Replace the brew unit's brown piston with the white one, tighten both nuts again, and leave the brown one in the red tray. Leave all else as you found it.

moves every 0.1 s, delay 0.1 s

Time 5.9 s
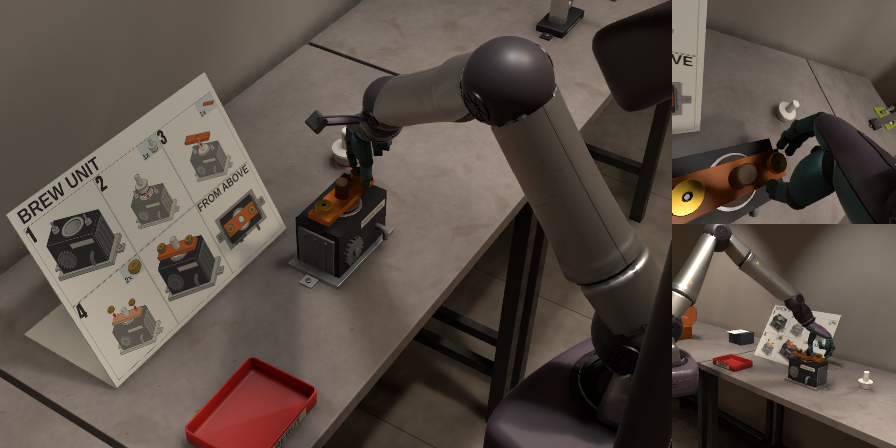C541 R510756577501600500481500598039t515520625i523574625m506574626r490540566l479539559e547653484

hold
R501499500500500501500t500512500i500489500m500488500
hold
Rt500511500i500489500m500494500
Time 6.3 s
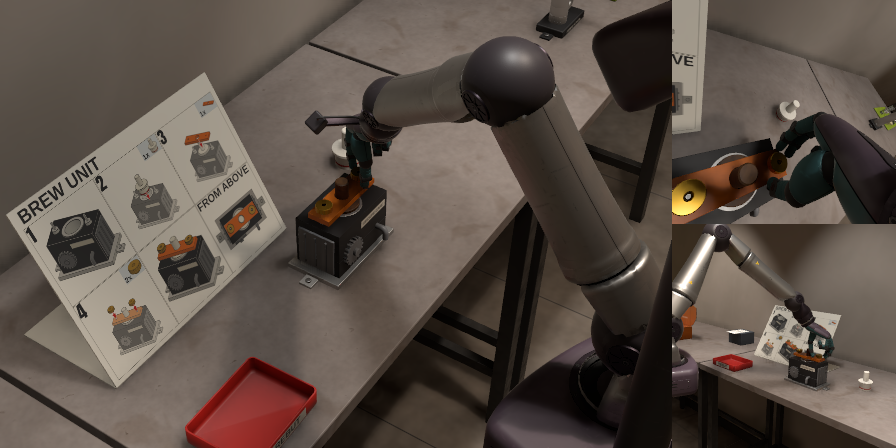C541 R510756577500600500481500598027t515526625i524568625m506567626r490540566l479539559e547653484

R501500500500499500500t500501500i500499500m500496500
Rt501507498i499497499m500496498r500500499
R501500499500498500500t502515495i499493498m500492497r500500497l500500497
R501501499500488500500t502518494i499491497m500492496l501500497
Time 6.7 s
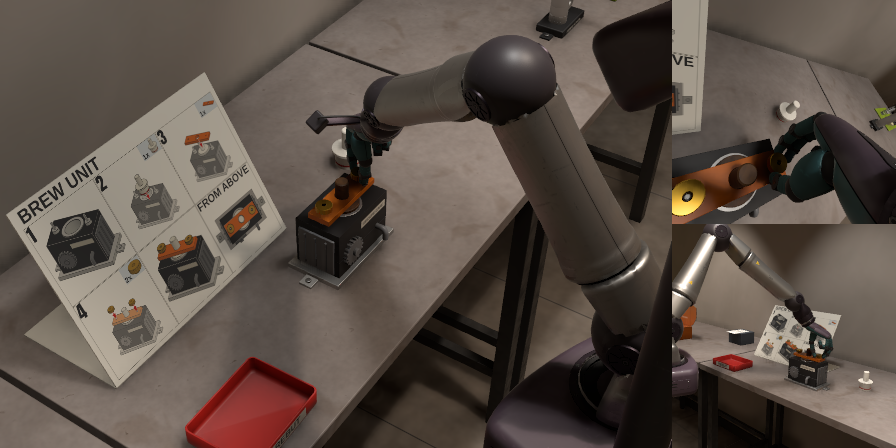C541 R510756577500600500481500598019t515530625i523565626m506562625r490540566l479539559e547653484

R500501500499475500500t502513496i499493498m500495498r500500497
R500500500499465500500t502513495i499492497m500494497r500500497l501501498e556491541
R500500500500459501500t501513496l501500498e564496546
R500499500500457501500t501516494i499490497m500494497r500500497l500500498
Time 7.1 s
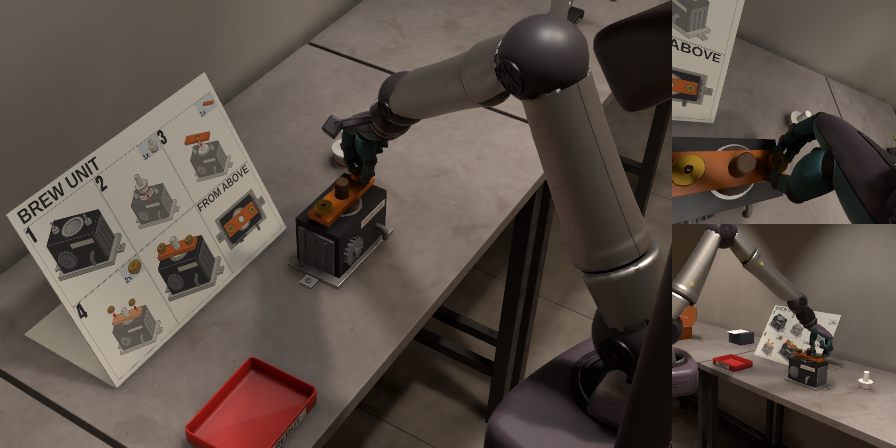C541 R510756577501600499455501590017t516531624i524565625m506561624r490540562l479540556e557650492

R500499500500454501500t501518494i498489497m499493497l500500498e567511550
R500499500500453501500r500501497l500500498
R500498500500462502500l500501498
R501498499500477502500i499489497m500493498r500501498
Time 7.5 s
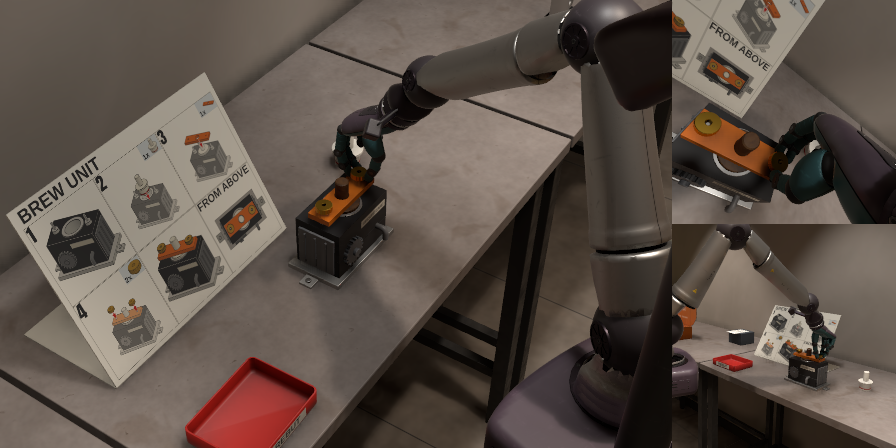C541 R510756577501600500418501557017t516531623i523565625m505561624r490540558l479540553e577653507

hold
R500499499500496501500t500514496i499491498m501495499r499501499l500501499
R500499498t499511497i499492498m501496499
Rt500513496i499491497m500495498r500501499l500501499
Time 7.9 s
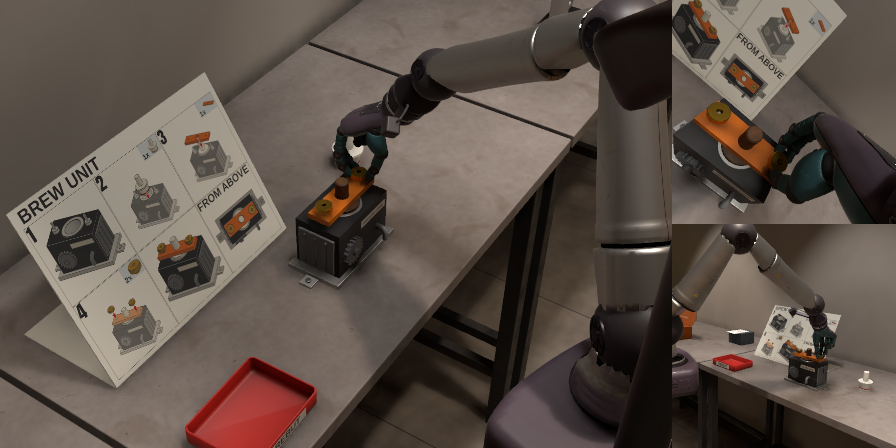C541 R509756577500600500410500545017t516531624i523565625m506562625r490541557l478541552e585656513

R501499498500500500500t500513496i499492498r500501499
Rt500509498i499495499m500497499
Rt500502500i500499500m500499500r500500501
Rt500498500i500501500m500501500r500499501
Rt500496500i500503500m500503500
Rt500493500i500506500m500509500r500500501l500499501
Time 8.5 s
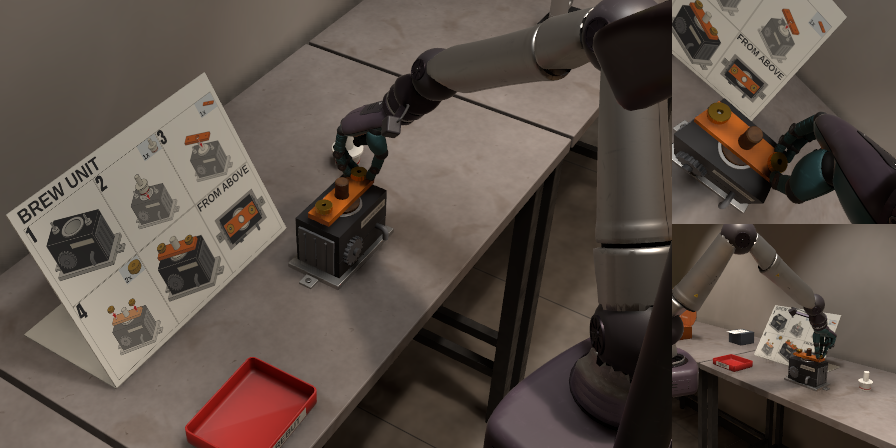C541 R509756577500600500410500544020t515530624i524567626m506563625r490542557l478542551e585656513

Rt500483500i500517499m501521499r500500502l500500503
Ri500513500m500517500r500499506l500499504
Rt500490500m500509500l501497504
Rr500500503l501498505
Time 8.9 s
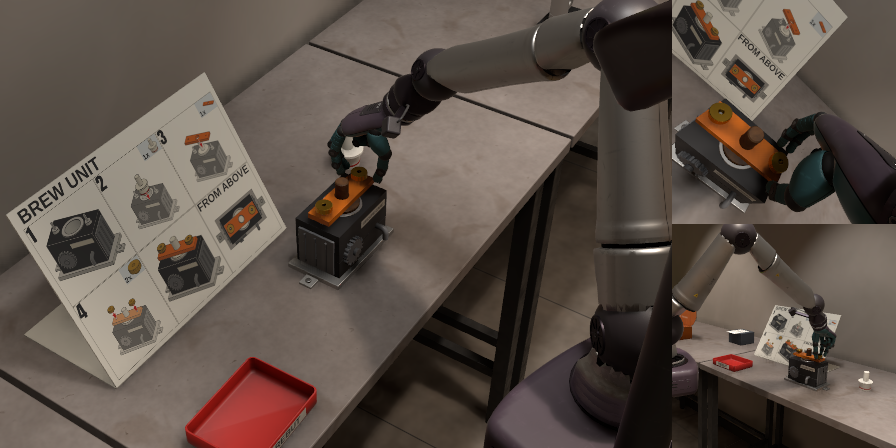C541 R510756577500600500410500544051t515515624i524581625m507581625r490541560l478541554e585656513

Rr500500502
Rr500500502
Rr500500502l500500502
Rr500500502
hold
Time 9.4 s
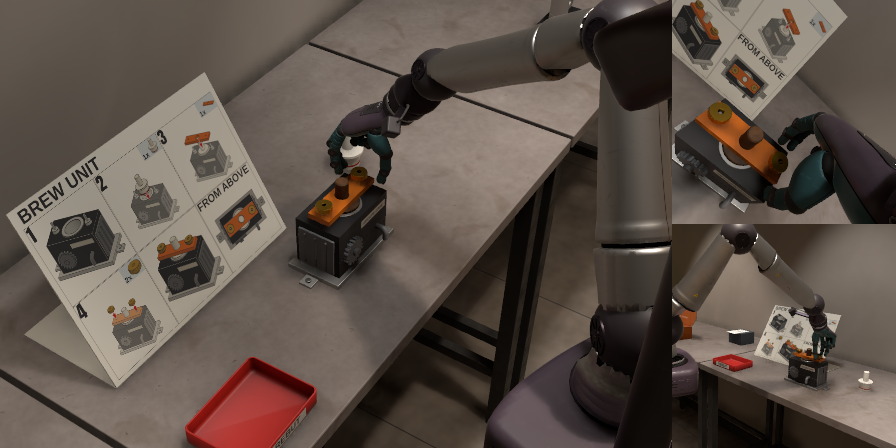C541 R510756577500600500410500544056t515511624i524582626m506583625r490541565l479539559e585656513

hold
hold
hold
R500499499
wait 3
R483499491
R469499486
R475499493
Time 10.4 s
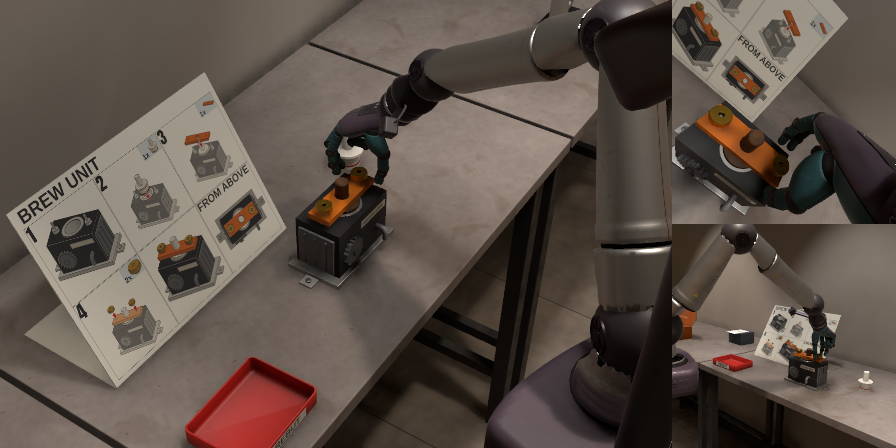C541 R507756576500600500410500544056t515511624i524582626m506583625r490540566l478539560e584656513

R493499507
R507499521
R508499528
R493498529
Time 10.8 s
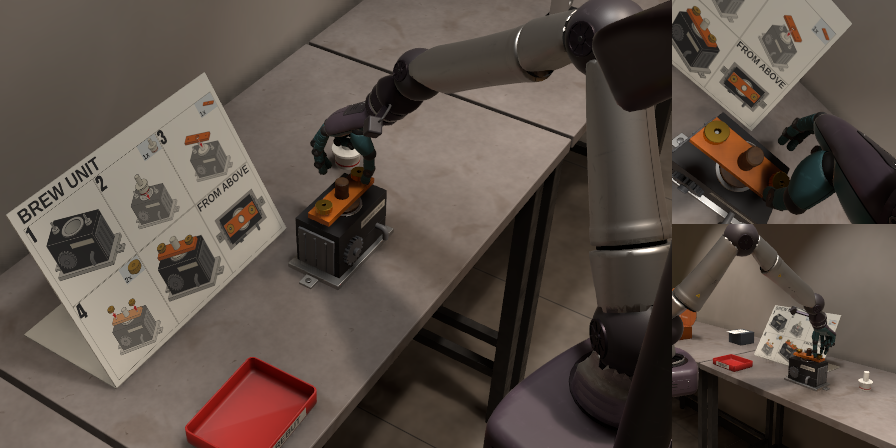C541 R504756578500600500410500544058t517509624i524582626m506583625r490540566l478539560e581657514

R477499525
R466498505t496509500
R467499482t501512501
R488499466t503509500
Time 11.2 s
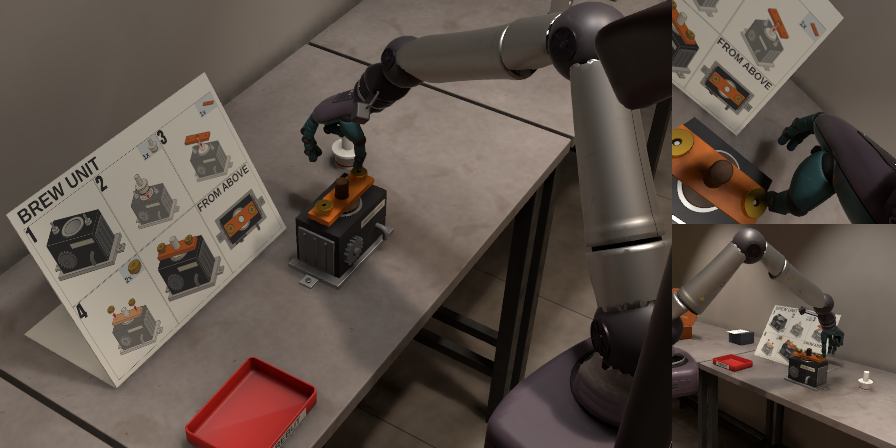C541 R497756585500600500410500544057t511510624i524582626m506583625r490540566l478539560e577662518

R512498465t503502500
R528498481t501498500
R531499499t501496500
R523500516
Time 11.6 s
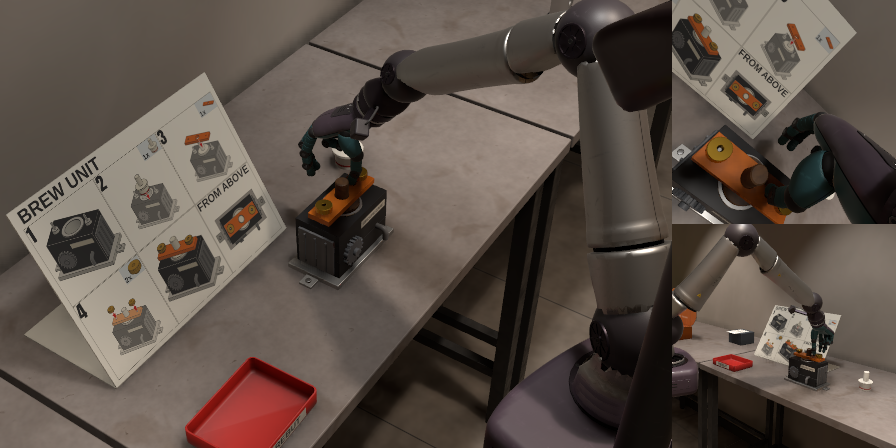C541 R500756575500600500410500544054t515513624i524582626m506583625r490540566l478539560e577657513

R512500526
R494499529t497500500
R478499526
R467499506t494510500
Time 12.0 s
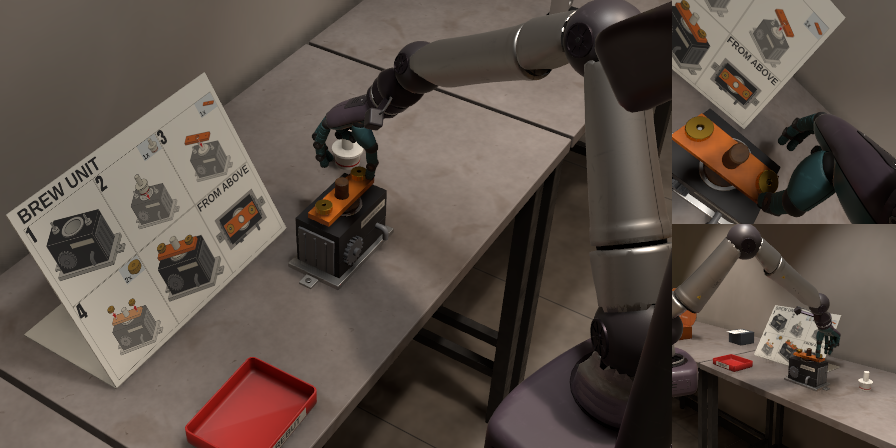C541 R503756583500600500411500545066t517501624i524582626m506583625r490540566l478539560e580659516

R466499483t499513500
R488499466t502509500
R512498465t503503500
R528498481t503498501
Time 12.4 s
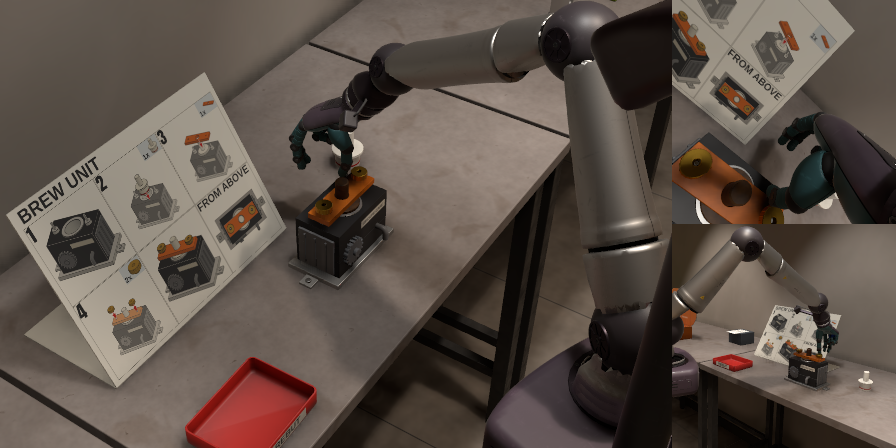C541 R495756579500600500410500544053t513515624i524582626m506583625r490540566l478539560e574660516

R530499499
R522500516t501497500
R512500525
R494499529
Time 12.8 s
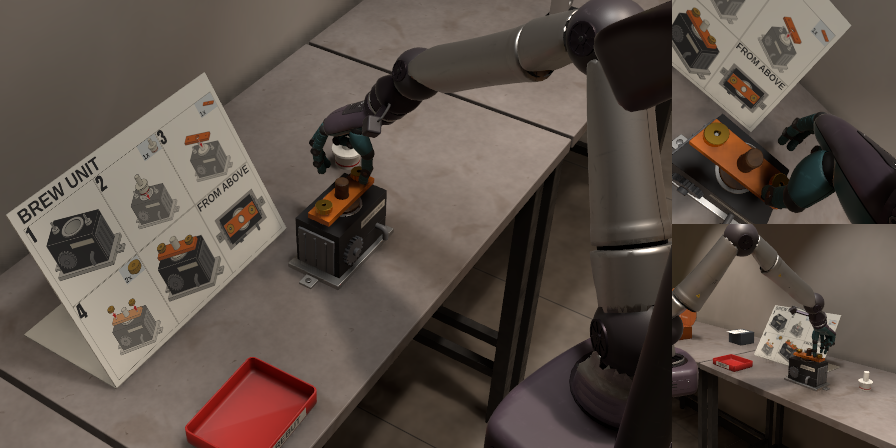C541 R503756578500600500410500544057t519510625i524582626m506583625r490540566l478539560e581657514

R478499526t494504500
R467498507t493510500
R466499483t498514500
R487499466t503510500
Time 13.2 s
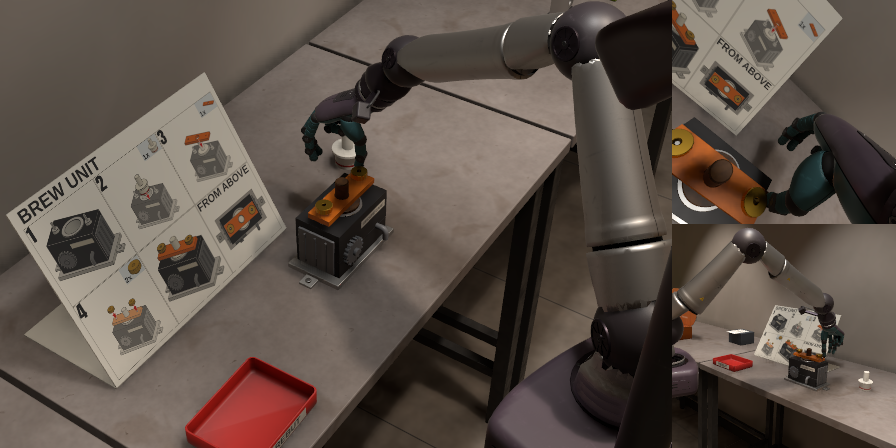C541 R497756585500600500410500544057t511510624i524582626m506583625r490540566l478539560e577662518

R512498465t503503500
R528498481t503498500
R531499500t502496500
R523500516
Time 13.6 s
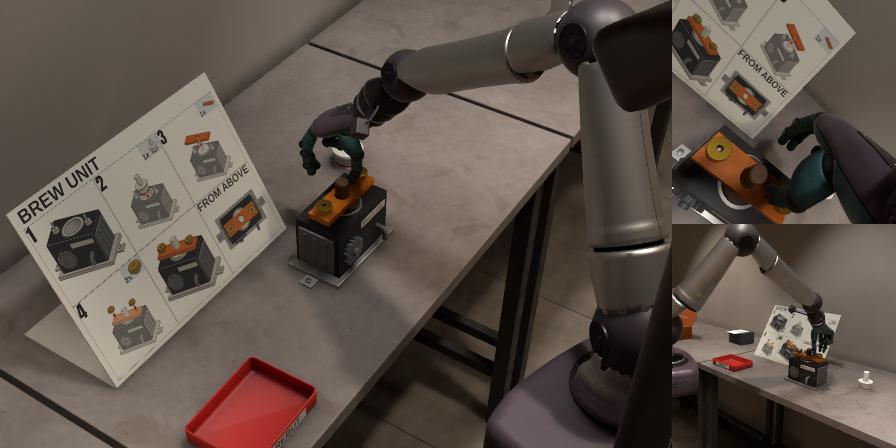C541 R500755575500600500410500544054t515514624i524582626m506583625r490540566l478539560e578657513

R512500526
R494499528t497500500
R478499526t494503500
R466499506t494509501
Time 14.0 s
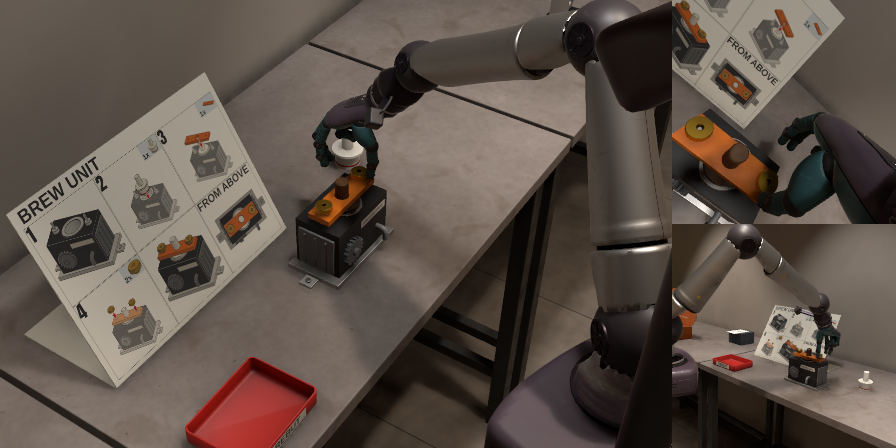C541 R503756583500600500410500545065t517502624i524582626m506583625r490540566l478539560e581659516

R466499483t499512501
R487499466t502509500
R512498465t503503500
R528498481t503498500
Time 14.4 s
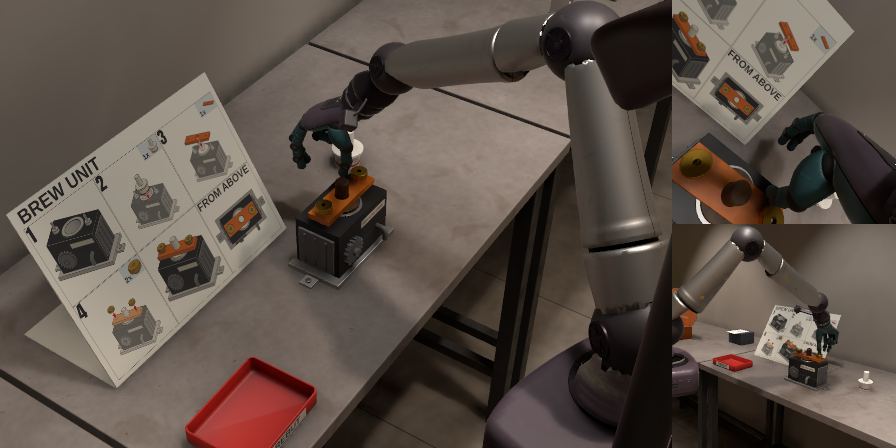C541 R495756579500600500410500544053t513515624i524582626m506583625r490540566l478539560e575660516

R530499500
R522500516
R512500525t500498500
R494499529t496499500
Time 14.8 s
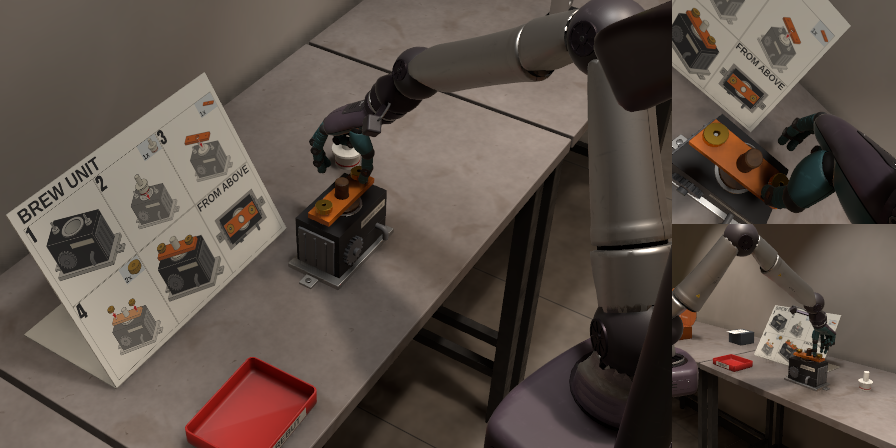C541 R503755578500600500410500544057t520510625i524582626m506583625r490540566l478539560e581657514

R478499526t493503500
R467499507t493510500
R467499483t499514500
R487499466t503510500
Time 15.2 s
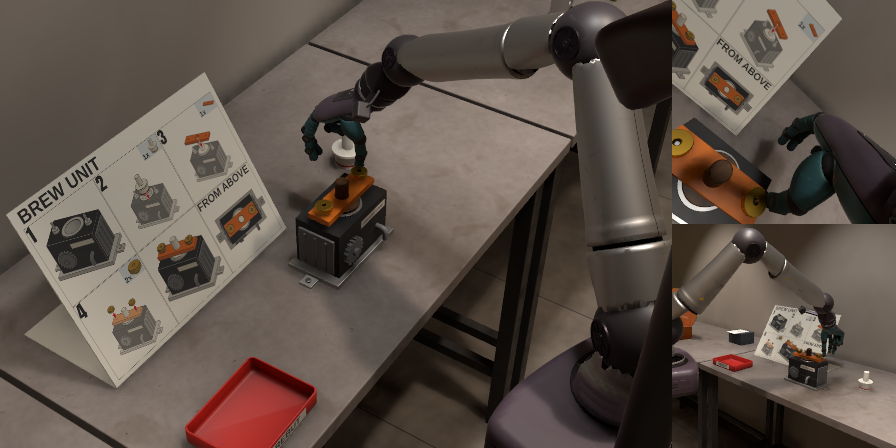C541 R497756585500600500410500544058t510510624i524582626m506583625r490540566l478539560e577662518

R512498465t503503500
R528498481t502498500
R530499500
R522500516t501497500
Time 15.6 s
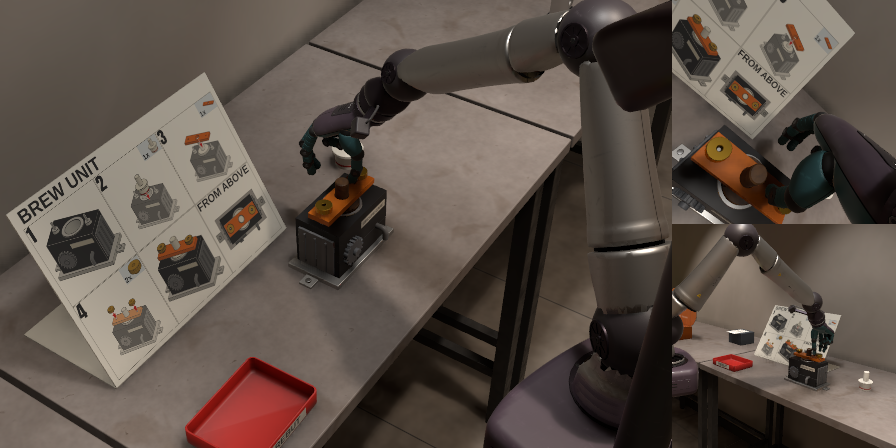C541 R500755575500600500410500544054t515514624i524582626m506583625r490540566l478539560e578657513

R512500525t500498500
R494499529t497499500
R479499526t494503500
R467499507t494509500
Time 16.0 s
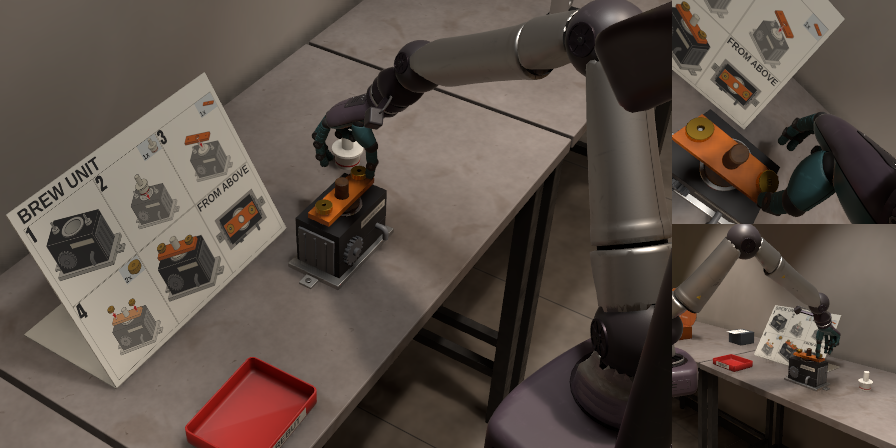C541 R503755583500600500411500545066t517501624i524582626m506583625r490540566l478539560e581659516

R466499483t499513500
R486499466t503511500
R513498465t503504500
R538499481t502499501
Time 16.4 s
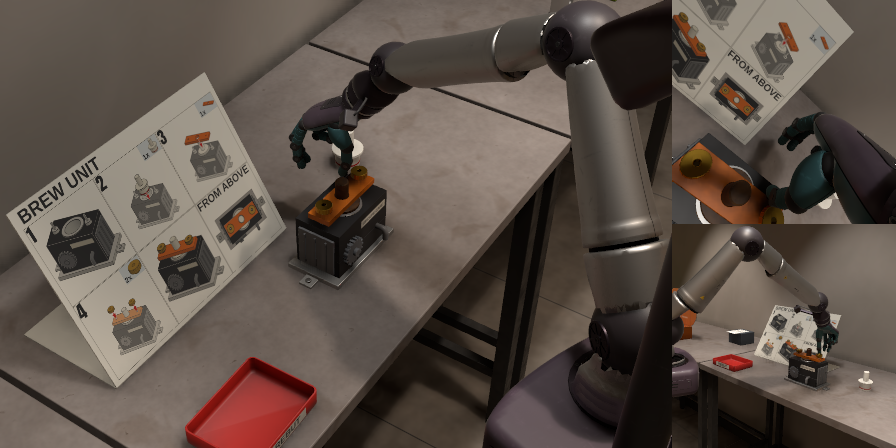C541 R495755579500600500410500544053t513515624i524582626m506583625r490540566l478539560e575660516

R549500497t502497501
R540501504t501497500
R523500504
hold
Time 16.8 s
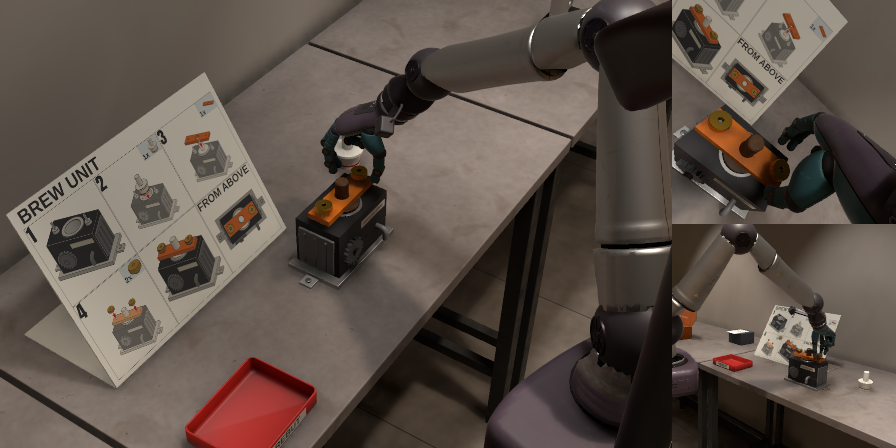C541 R508755577500600500410500545055t515512624i524582626m506583625r490540566l478539560e584656513

hold
hold
hold
R484499492
R471499487
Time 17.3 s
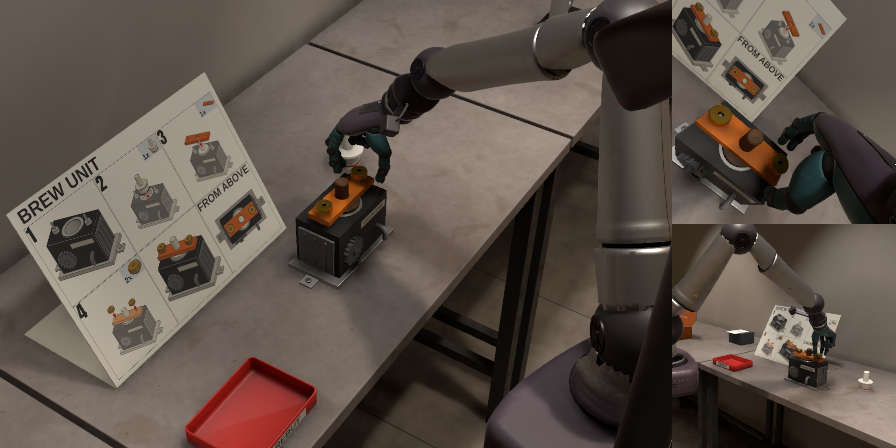C541 R509755577500600500410500544056t515512624i524582626m506583625r490540566l478539560e586656513

R476499493
R494499507
R507499521
R507499527
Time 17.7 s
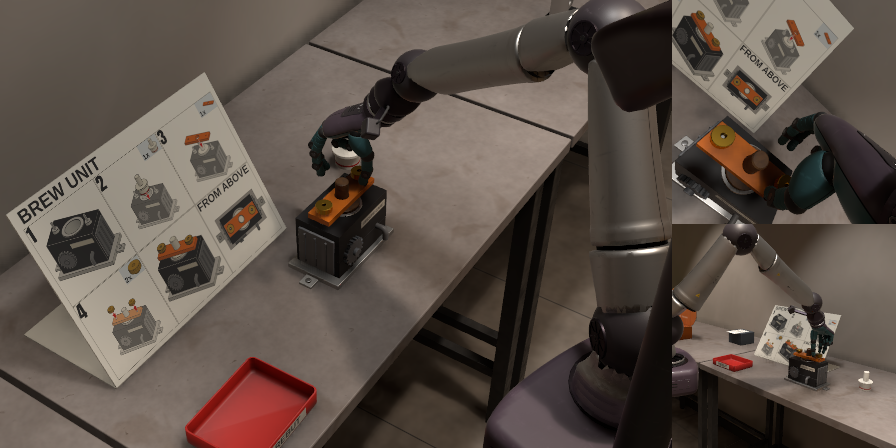C541 R503755576500600500410500544056t515511624i524582626m506583625r490540566l478539560e581656513

R492499528
R478499525
R467499507t495509500
R467499484t500513501
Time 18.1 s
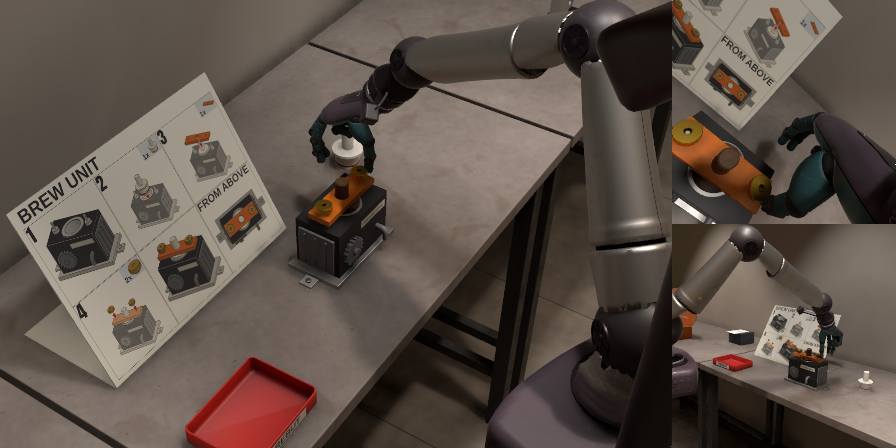C541 R501755585500600500410500545064t511503624i524582626m506583625r490540566l478539560e579661517

R487499467t504511501
R512498465t504506500
R528498481t502499500
R531499499t501496500
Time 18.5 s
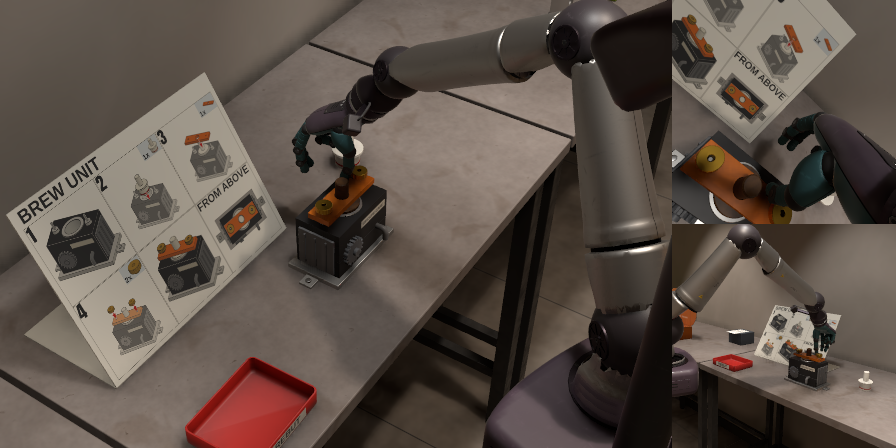C541 R497755576500600500410500544051t514516624i524582626m506583625r490540566l478539560e576658514

R523500516
R511500524t499497500
R494499528t496498500
R479499526t493502500
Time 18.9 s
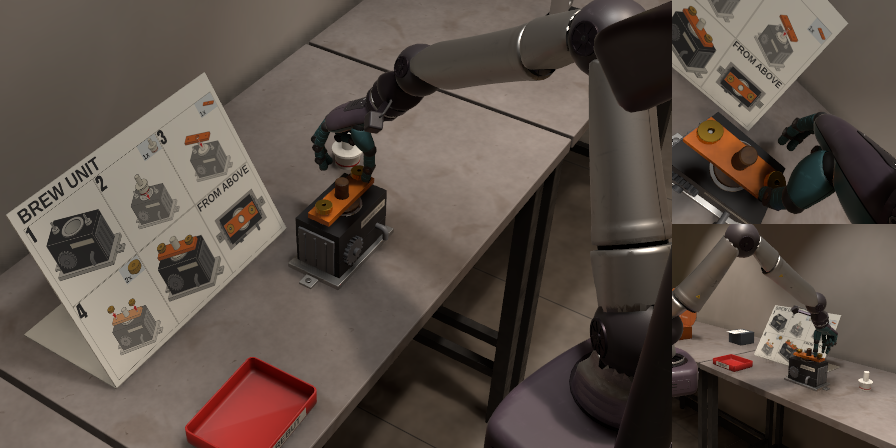C541 R503755580500600500410500544062t520506625i524582626m506583625r490540566l478539560e582658515

R468499508t493509500
R467499485t497515500
R487499468t503513500
R511498464t506507500
